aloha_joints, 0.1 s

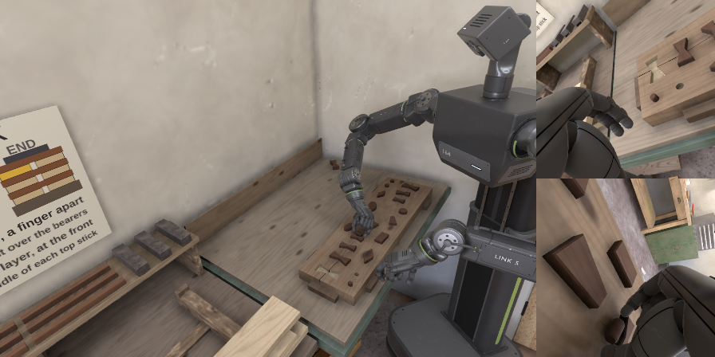R joints 39 60 -73 114 89 -38 -90, 391 -127 74, 42 21 -88, -43 90 1, 21, tips 12 16 105, 13 62 105, 5 36 62, -9 33 56, -18 33 50. L joints 35 60 -53 123 49 -55 23, 459 175 155, 4 -3 -100, -82 57 -5, 50, tips 13 -8 104, 20 -70 105, 6 -71 106, -8 -34 55, -18 -33 50. Torso joints 801. Base. Camera 884 708 837, -18 -86 -47, -96 27 -11
[0.612, 1.051, -0.920, 2.144, 0.847, -0.953, 0.396, 0.61, 0.013, -0.008, 0.104, 0.020, -0.070, 0.105, 0.006, -0.071, 0.106, -0.008, -0.034, 0.055, -0.018, -0.033, 0.050, 0.683, 1.041, -1.281, 1.995, 1.552, -0.660, -1.565, 0.26, 0.012, 0.016, 0.105, 0.013, 0.062, 0.105, 0.005, 0.036, 0.062, -0.009, 0.033, 0.056, -0.018, 0.033, 0.050, 0.801, 0.000, 0.000, 0.000]

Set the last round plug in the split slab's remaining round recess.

[0.612, 1.051, -0.920, 2.144, 0.847, -0.953, 0.396, 0.62, 0.012, -0.009, 0.105, 0.020, -0.070, 0.105, 0.006, -0.070, 0.105, -0.008, -0.034, 0.055, -0.018, -0.033, 0.050, 0.680, 1.039, -1.282, 1.989, 1.551, -0.657, -1.570, 0.26, 0.013, 0.016, 0.104, 0.013, 0.062, 0.105, 0.005, 0.036, 0.063, -0.009, 0.033, 0.056, -0.018, 0.033, 0.051, 0.801, 0.000, 0.000, 0.000]
